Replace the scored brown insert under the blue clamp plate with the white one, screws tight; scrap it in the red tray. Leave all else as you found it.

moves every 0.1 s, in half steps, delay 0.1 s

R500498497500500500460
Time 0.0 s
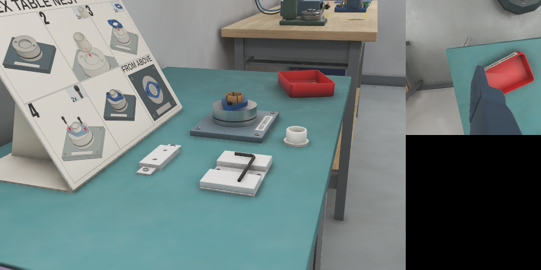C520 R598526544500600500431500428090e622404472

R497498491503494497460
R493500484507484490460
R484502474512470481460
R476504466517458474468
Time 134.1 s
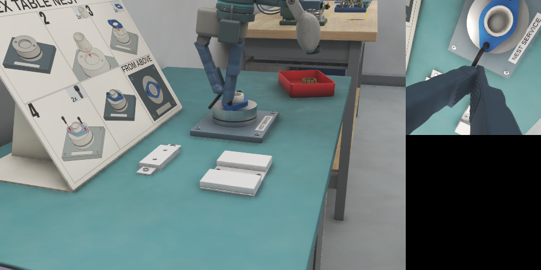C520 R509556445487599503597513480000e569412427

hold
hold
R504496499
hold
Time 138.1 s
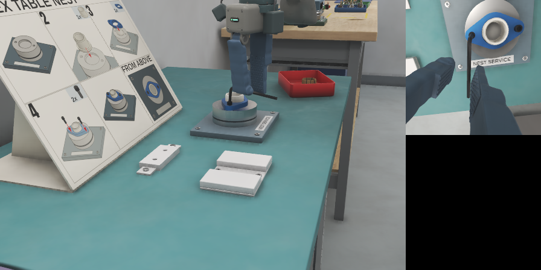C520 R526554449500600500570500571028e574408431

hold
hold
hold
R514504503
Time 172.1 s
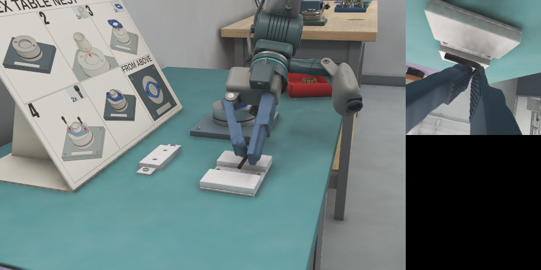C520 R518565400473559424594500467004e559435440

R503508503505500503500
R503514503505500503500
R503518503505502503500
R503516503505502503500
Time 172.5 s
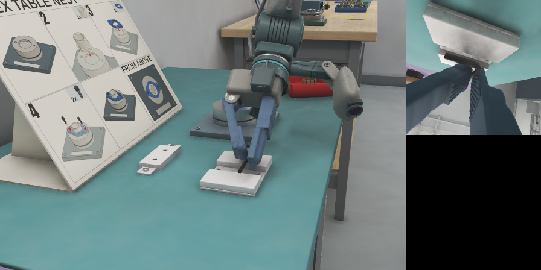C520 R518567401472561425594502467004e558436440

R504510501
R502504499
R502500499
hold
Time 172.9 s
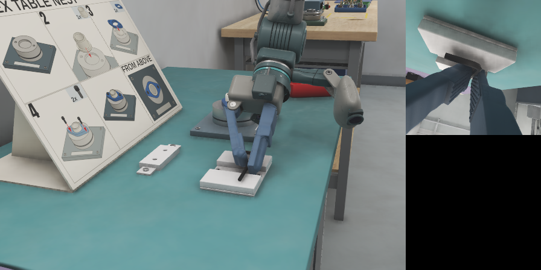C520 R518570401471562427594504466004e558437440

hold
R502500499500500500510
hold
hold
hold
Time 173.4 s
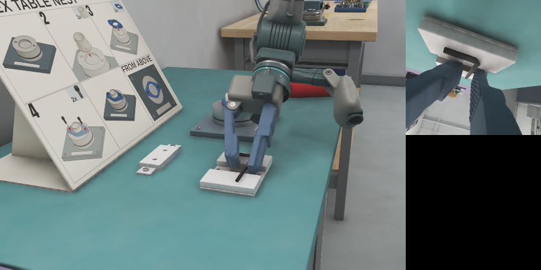C520 R518570401471562427594503466016e558437440

R504500499
R506498498
R506492498
R506482500
R507468508502500499524
R510452520503500497500
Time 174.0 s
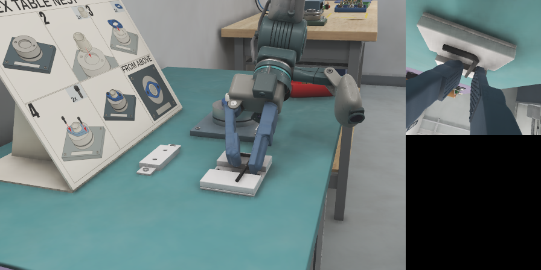C520 R519569401471562427594503466016e558436440

R516440539507500496500
R522430558511500495500
R526428571512502492500
R530430576514502491500
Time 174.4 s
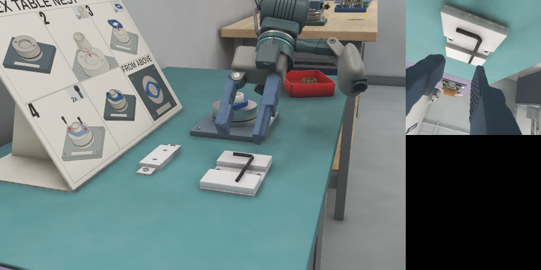C520 R521558408473566430594502466040e565424441

R529440568514500491500
R523454555513500494500
R514470535507500495500
hold
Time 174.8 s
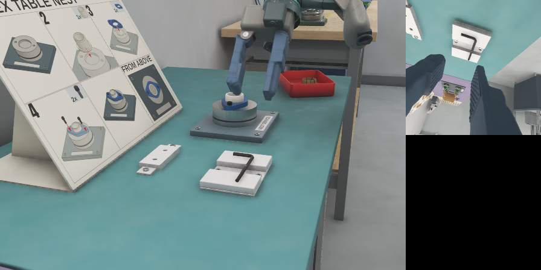C520 R526546422476573437594501465040e576412443

R503496503
hold
hold
hold
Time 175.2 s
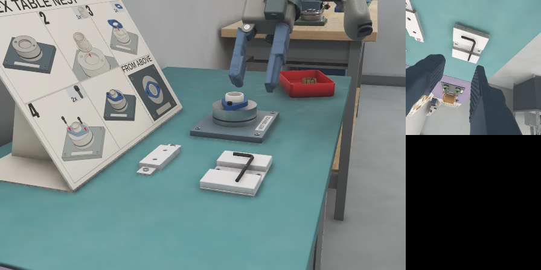C520 R527544424477574437594500465040e578410444

hold
hold
hold
hold
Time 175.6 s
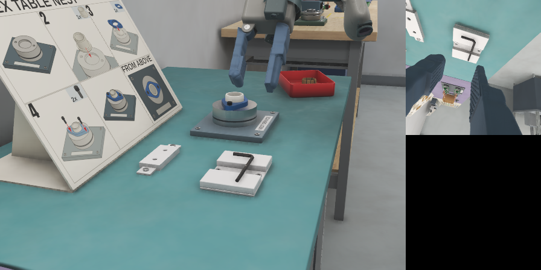C520 R527544424477574437594500465040e578410444

hold
hold
hold
hold
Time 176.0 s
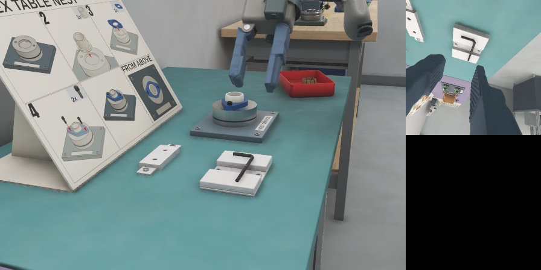C520 R527544424477574437594500465040e578410444

done
